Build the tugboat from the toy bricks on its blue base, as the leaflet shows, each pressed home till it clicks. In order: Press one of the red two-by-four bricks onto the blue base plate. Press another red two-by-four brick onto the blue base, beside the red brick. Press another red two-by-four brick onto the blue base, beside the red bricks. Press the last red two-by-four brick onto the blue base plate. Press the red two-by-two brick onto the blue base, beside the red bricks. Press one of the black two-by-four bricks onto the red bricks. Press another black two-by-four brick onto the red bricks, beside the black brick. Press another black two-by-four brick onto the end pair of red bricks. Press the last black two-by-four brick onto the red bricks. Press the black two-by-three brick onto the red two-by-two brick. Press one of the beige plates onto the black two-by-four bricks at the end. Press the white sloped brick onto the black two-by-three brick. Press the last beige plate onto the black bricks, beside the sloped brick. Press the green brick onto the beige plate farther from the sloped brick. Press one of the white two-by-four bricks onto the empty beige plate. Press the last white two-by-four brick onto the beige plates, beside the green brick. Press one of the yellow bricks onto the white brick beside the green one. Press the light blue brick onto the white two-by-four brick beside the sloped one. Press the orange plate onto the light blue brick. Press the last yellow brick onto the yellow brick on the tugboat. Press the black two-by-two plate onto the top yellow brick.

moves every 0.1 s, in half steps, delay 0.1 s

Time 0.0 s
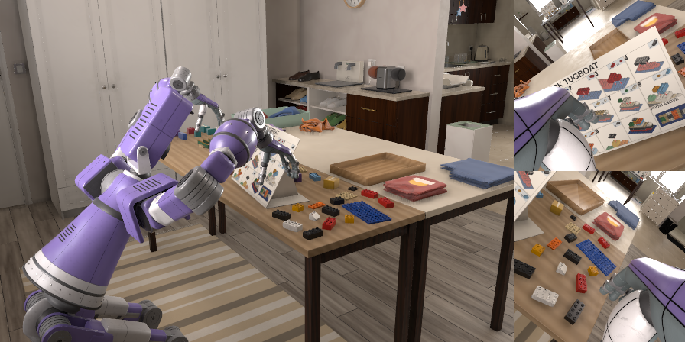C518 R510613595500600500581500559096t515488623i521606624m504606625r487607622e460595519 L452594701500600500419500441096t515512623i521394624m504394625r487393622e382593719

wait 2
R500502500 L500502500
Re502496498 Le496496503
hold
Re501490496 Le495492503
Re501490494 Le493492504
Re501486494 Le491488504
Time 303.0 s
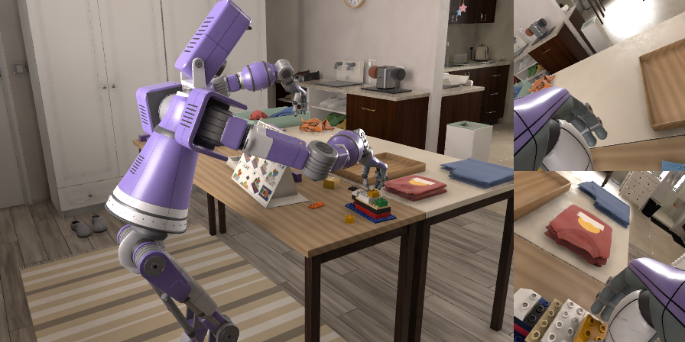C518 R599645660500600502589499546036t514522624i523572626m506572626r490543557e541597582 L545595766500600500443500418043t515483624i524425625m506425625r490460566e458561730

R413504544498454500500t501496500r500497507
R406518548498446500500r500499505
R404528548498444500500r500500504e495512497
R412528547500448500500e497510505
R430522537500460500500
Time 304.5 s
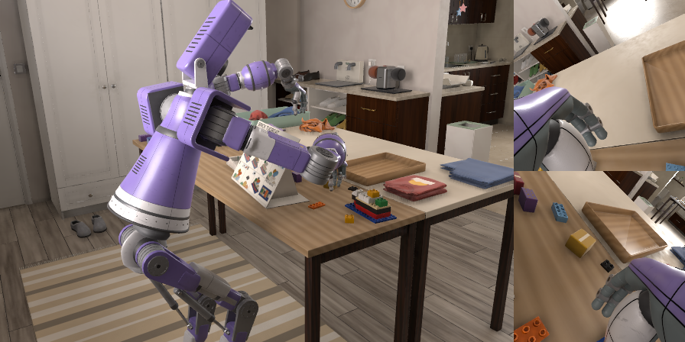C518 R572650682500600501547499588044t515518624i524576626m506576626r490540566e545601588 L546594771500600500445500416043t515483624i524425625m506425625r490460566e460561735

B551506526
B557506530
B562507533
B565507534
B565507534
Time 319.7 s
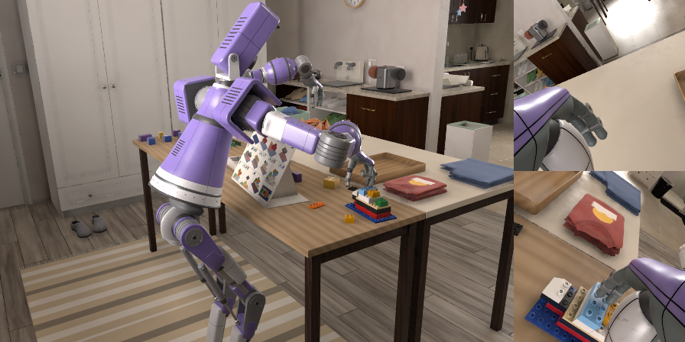C518 R589641661489599496591512539080t515502624i524597625m506596625r490540566e551587580 L570595814500600500443500418043t515483624i524425625m506425625r490460566e483561779

R500490502m500497500
hold
Ri500499500
hold
Rt500498500i499502500m500494499
Rt501494500i497507500m499474491
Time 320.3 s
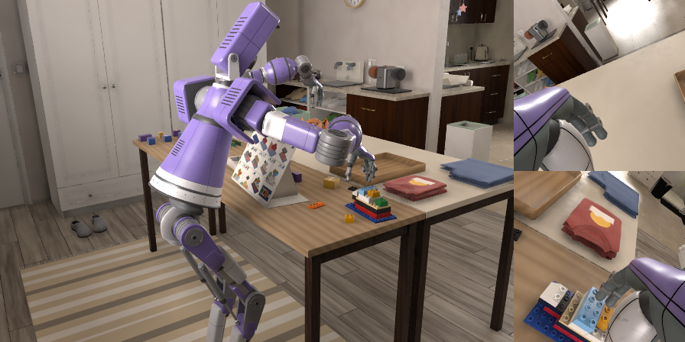C518 R589638661489599495591512539075t514501624i523593626m506591625r490540566e552587581 L570595814500600500443500418043t515483624i524425625m506425625r490460566e483561779

Rt501490500i494511499m499460473
Rt500489499i493510498m500462460
Rt500492498m501479462
Rt500496499m501492478
Rm501498491
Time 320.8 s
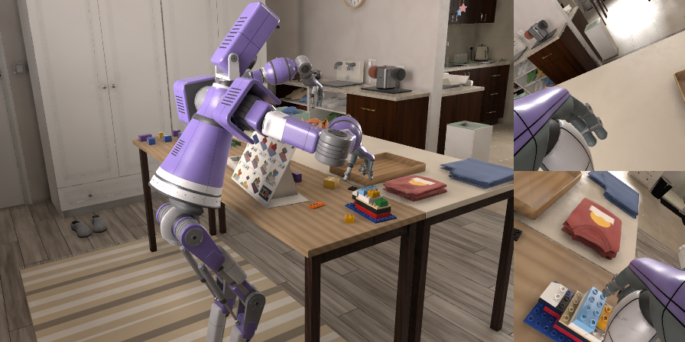C518 R589638661489599495591512539072t515488623i515605624m506544578r490540566e551587581 L570595814500600500443500418043t515483624i524425625m506425625r490460566e483561779

Rm500499496
Rm500500498
R495502503500496500500t500504501i500490501
R480508510500484500500t500510501i500485501
R465514517502470502500t500511501i500484496
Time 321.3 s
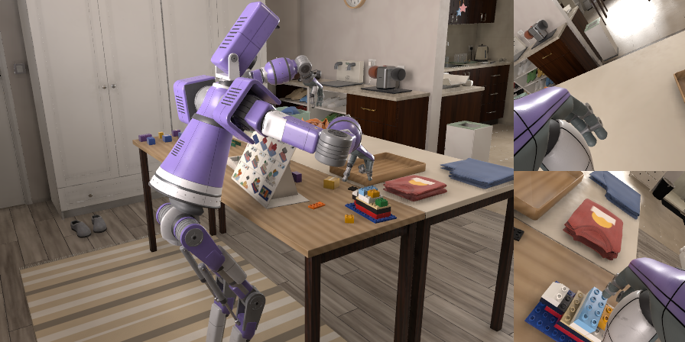C518 R587639662489599495589512544062t515492624i515595625m506543574r490540566e551587580 L570595814500600500443500418043t515483624i524425625m506425625r490460566e483561779

R460516523504458501500t500512500i500487488
R458516523504450501500t500511495i501488484
R458518523502444502500t500512488i501491488
R458518525504444501500t500511483i500497494e500496498
R458516525504446501500t501509487i500499498
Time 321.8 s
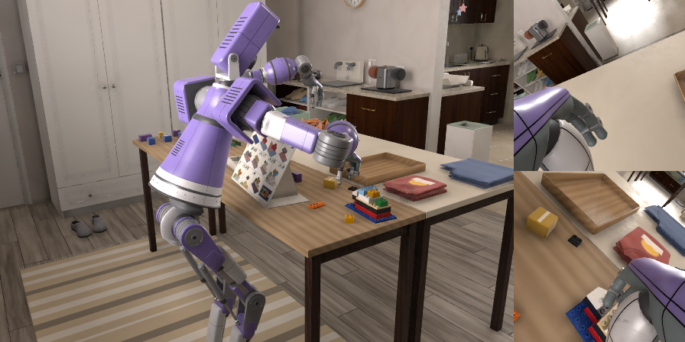C518 R576644668491599493561511579032t516513613i516576608m506543574r490540566e550587579 L570595814500600500443500418043t515483624i524425625m506425625r490460566e483561779

R458516523504446501500t500504498i501496498m500500499
R456518523504446501500t500499501i500499500m500501500
R458518523506444501500t500501499i500499500m501500500
R458518523506444501500t500506497i500496500m500500498r500500498
R458522523506444501500t500499499i500501501m500499500r500500501
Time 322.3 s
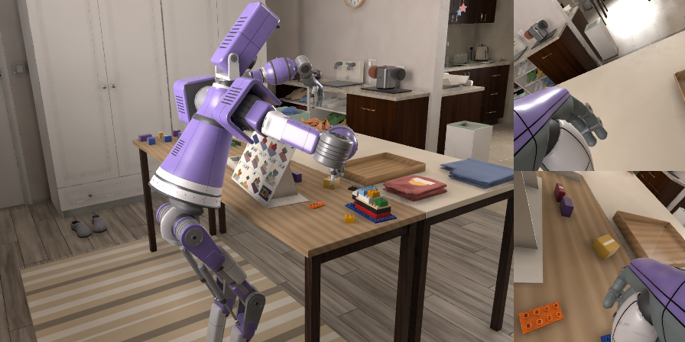C518 R565648675494600493515507599026t516518608i516574607m507544574r490540565e551590581 L570595814500600500443500418043t515483624i524425625m506425625r490460566e483561779

R459524521506446499500t500500499r500500501
R463526520506446499500m500500501
R467532517506444499500i500501500
R470538514506444499500
R476544511506444499500
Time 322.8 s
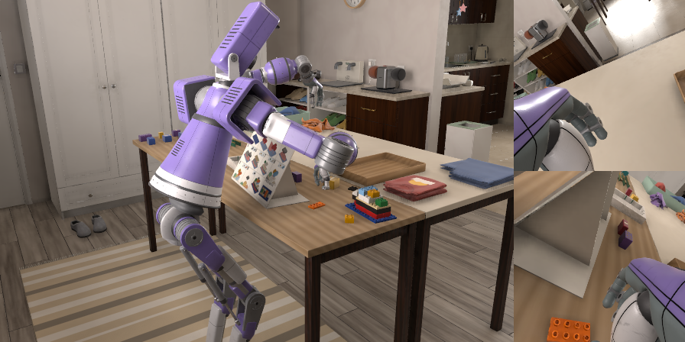C518 R556656680498600497465502593027t516518607i516576608m506543574r490540566e554597588 L570595814500600500443500418043t515483624i524425625m506425625r490460566e483561779

R485546507505452497500
R491550504505466497500e503520524
R496544501504482499500
R500524500502492500500
hold
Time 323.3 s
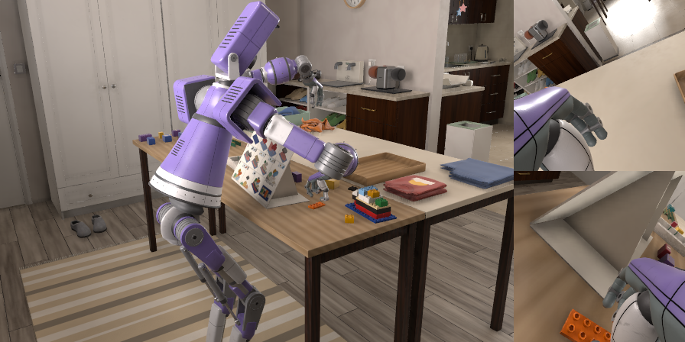C518 R553667681499600500441499581027t516518607i516576608m506543574r490540566e554602594 L570595814500600500443500418043t515483624i524425625m506425625r490460566e483561779

hold
hold
R502510500
R502520500
R500528500
R500530500
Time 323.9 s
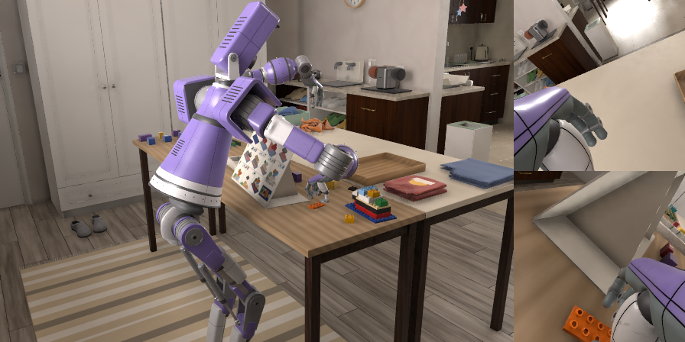C518 R554669681500600500441500581027t516518607i516576608m506543574r490540566e554603594 L570595814500600500443500418043t515483624i524425625m506425625r490460566e483561779

R498524500
R500518500
R500510500
hold
R500502500
